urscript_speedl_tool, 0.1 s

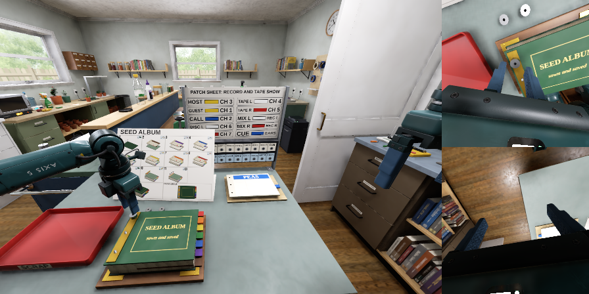R 352 172 224, 0 100 0, -100 0 -4, 110. L -273 360 340, 1 100 1, 87 0 -50, 34. Base. Camera 476, 0 43 90, 100 0 0

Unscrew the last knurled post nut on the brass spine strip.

speedl(in_tool([0.000, 0.000, 0.000, 0.00, 0.00, 0.00]), a=5) # right
rq_move(0) # right
speedl(in_tool([-0.004, -0.001, 0.099, 0.01, 0.02, 0.12]), a=5) # left
rq_move(177) # left
set_base([0.000, 0.000, 0.00])
